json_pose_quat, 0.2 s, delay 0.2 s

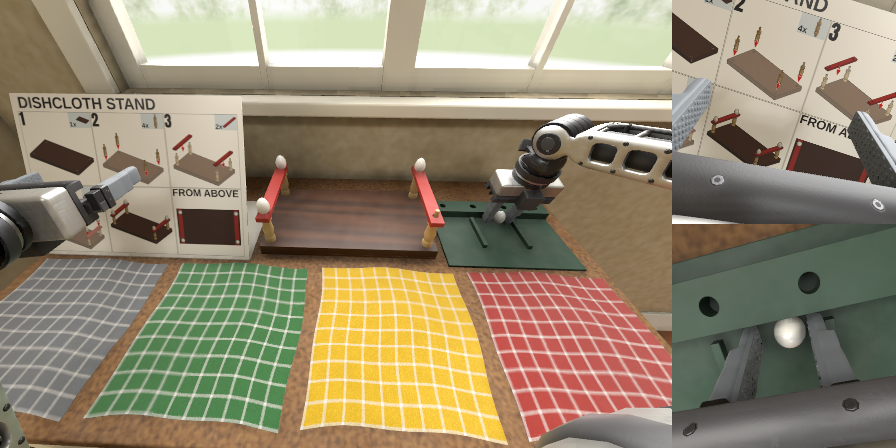R 433 -512 23, 20 -8 -98, -35 -93 0, 37. L 507 202 217, 96 -17 -21, -18 -98 0, 110. Base. Head -18 42. Camera 119 -26 406, 71 -23 -67, -31 -95 0
{"right": {"position": [0.433, -0.512, 0.023], "rotation": [0.020, 0.978, -0.179, 0.104], "gripper": 0.037}, "left": {"position": [0.507, 0.202, 0.217], "rotation": [0.055, 0.774, -0.070, 0.627], "gripper": 0.110}, "base": [0.000, 0.000, 0.000], "head": [-0.315, 0.734]}

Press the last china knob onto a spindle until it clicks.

{"right": {"position": [0.433, -0.513, 0.022], "gripper": 0.030}}
